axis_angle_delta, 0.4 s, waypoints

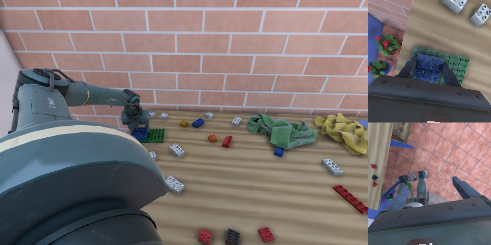R 330 -301 366, 0 0 -100, 0 -100 0, 110. L 313 736 31, 20 28 -94, 82 -57 0, 62. Base. Head 54 34. Camera 81 71 534, 49 67 -57, 81 -59 0

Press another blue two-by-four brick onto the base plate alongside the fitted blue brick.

right position: 0.0 0.0 0.0
left position: 0.1 0.1 -1.3; rotation: -0.99 -0.17 -0.01 0.7; gripper: 5.2
base: 0.0 0.0 0.0
